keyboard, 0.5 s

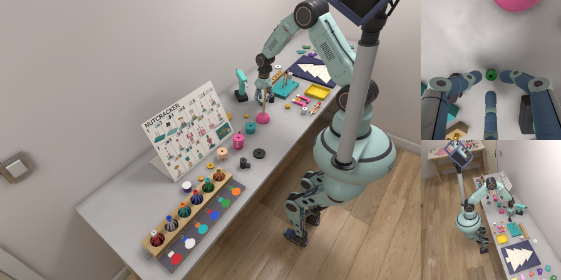R 240 928 1266, 0 100 0, -93 0 36, 31, tips 0 -24 147, 20 12 147, -21 12 147. Base. Camera 970, -4 70 71, 100 6 0

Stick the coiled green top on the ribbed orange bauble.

> d1 f22
